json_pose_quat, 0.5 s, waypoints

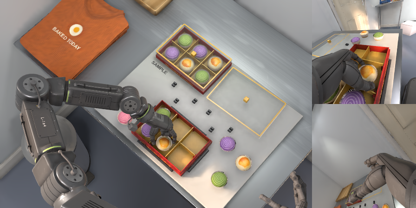R 518 -109 1135, 2 100 -3, 100 -2 5, 81, tips 13 -10 103, 18 89 104, 3 90 105, -11 90 102, -24 88 86. L 398 247 845, -24 -38 -89, -85 53 0, 34, tips 12 -7 105, 13 -71 105, 5 -37 56, -8 -35 50, -18 -34 45. Camera 155 -202 2333, 18 35 -92, 82 -57 -5
{"right": {"position": [0.518, -0.109, 1.135], "rotation": [0.475, -0.502, -0.513, -0.509], "gripper": 0.081, "thumb": [0.013, -0.010, 0.103], "index": [0.018, 0.089, 0.104], "middle": [0.003, 0.090, 0.105], "ring": [-0.011, 0.090, 0.102], "little": [-0.024, 0.088, 0.086]}, "left": {"position": [0.398, 0.247, 0.845], "rotation": [0.203, 0.470, -0.852, 0.112], "gripper": 0.034, "thumb": [0.012, -0.007, 0.105], "index": [0.013, -0.071, 0.105], "middle": [0.005, -0.037, 0.056], "ring": [-0.008, -0.035, 0.050], "little": [-0.018, -0.034, 0.045]}}

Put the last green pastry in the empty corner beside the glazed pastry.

{"right": {"position": [0.518, -0.108, 1.135]}, "left": {"position": [0.398, 0.246, 0.863], "gripper": 0.037, "thumb": [0.012, -0.006, 0.105], "index": [0.013, -0.073, 0.105], "middle": [0.005, -0.037, 0.061], "ring": [-0.008, -0.035, 0.053], "little": [-0.018, -0.034, 0.048]}}
